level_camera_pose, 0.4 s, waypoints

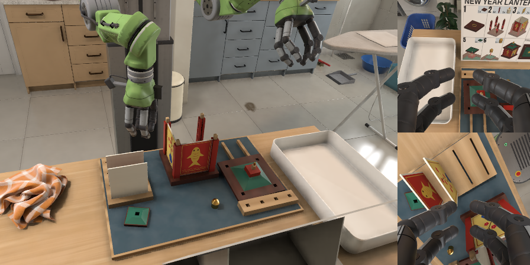R -109 486 670, 0 100 1, 18 -1 98, 15, tips 18 -16 146, 18 16 147, -18 16 147, -18 -15 147. L 283 288 746, 21 76 -61, -94 0 -33, 22, tips 18 18 146, 18 -19 146, -18 -19 146, -18 19 146. Base. Camera 679, 5 59 81, 100 -8 0
R473622417500600501518499598015t500500500i500500500m500500500r500500500 L571572436521576439406500467022t500500500i500500500m500500500r500500500 B500500500

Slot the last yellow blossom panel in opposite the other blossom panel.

R461626409499600500468500595015t500501499i500500499 L571572436521576439406500467021
